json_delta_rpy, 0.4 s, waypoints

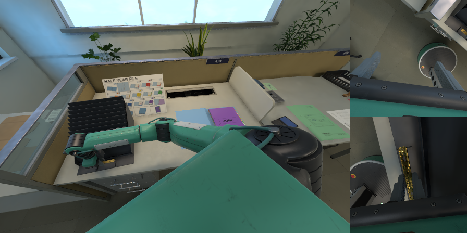R 525 170 65, -1 1 -100, 93 -37 -2, 15. L 481 538 433, 0 0 -100, 0 -100 0, 110. Base. Head -34 50. Camera 119 -39 720, 53 -36 -77, -56 -83 0

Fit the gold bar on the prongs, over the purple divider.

{"right": {"position": {"x": -15.1, "y": -56.2, "z": 63.1}, "rotation": {"roll": -0.3, "pitch": 0.1, "yaw": -6.1}, "grip": 0.00}, "left": {"position": {"x": 0.0, "y": -0.2, "z": 0.0}}}
